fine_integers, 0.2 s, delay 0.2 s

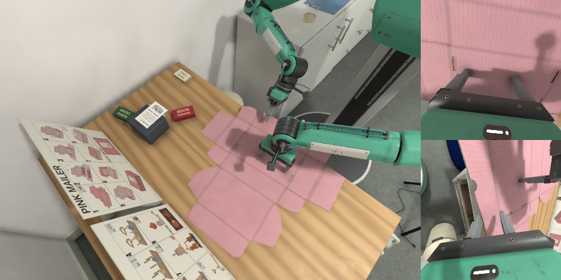R 440 -253 41, 54 4 -84, 84 7 54, 40. L 582 -130 15, 1 0 -100, 7 -100 0, 99. Base. Camera 953 -47 770, -33 -37 -87, -68 73 -6
43993,-25272,4071,18268,19800,5833,4025,58241,-13023,1498,-31393,-1129,-90,9867,0,0,0

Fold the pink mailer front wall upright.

47083,-24926,4263,19809,21503,3145,2267,58044,-12941,759,-31388,-1047,-4,9900,16,-4,4
